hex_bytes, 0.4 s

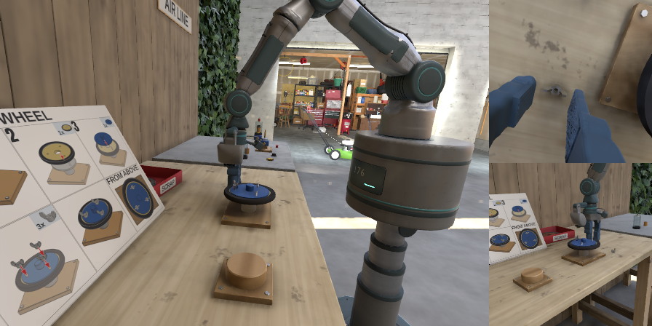R -21 266 774, 0 100 0, -12 0 -99, 40. Base. Camera 1122, 1 24 97, 100 -5 0

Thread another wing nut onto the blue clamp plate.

8097C88EE800800800A12800800800
